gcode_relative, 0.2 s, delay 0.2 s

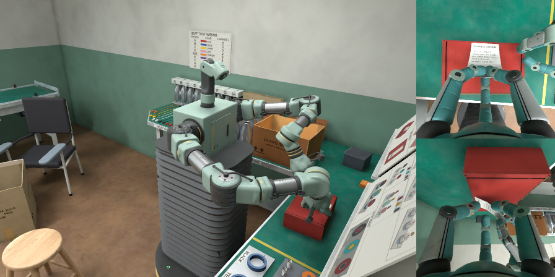R 584 -56 130, -2 62 -79, -88 35 30, 24, tips 0 -20 146, 17 10 146, -17 10 147. L 532 30 138, 55 -2 -83, 47 -82 33, 0, tips 0 7 146, 6 -3 144, -8 -6 145. Base. Camera 756 -1010 801, -53 74 -41, 81 59 1

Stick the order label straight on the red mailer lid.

T1 G91 G1 X-0.9 Y24.7 Z-11.7 A0.1 B0.6 C-0.5 S24.3
T2 G91 G1 X-8.8 Y0.1 Z-14.6 A0.0 B0.0 C0.0 S0.1
